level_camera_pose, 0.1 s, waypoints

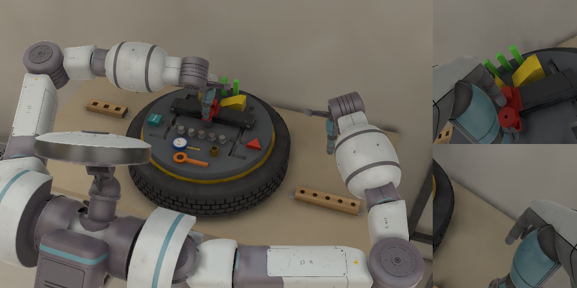R 366 1122 1175, 1 100 0, 32 0 95, 45, tips 22 13 153, 22 103 155, 9 55 93. L -26 1117 1321, -1 100 0, -15 0 -99, 26, tips 21 -26 153, 22 -90 154, 9 -54 93. Base. Camera 1359, 0 70 72, 100 0 0
R592780544501600500532500595045t500500500i500500500m500500500 L493779580499600500485500401026t500500500i500500500m500500500 B500500500

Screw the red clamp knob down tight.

R592780544500600500532500595045m500500499 L493781580500600500485500401028t500501500i500499500 B500499500
